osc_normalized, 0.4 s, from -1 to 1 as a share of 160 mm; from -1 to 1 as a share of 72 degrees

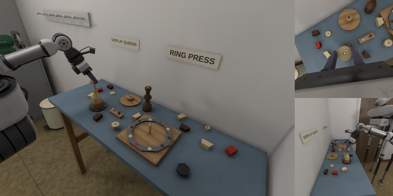R 685 192 178, 42 -20 -88, -43 -90 -1, 44. Base. Camera 189 -365 498, 77 36 -52, 45 -89 5

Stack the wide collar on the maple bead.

[0.000, 0.001, -0.153, 0.000, 0.000, 0.000, 0.39, 0.000, 0.000, 0.000]
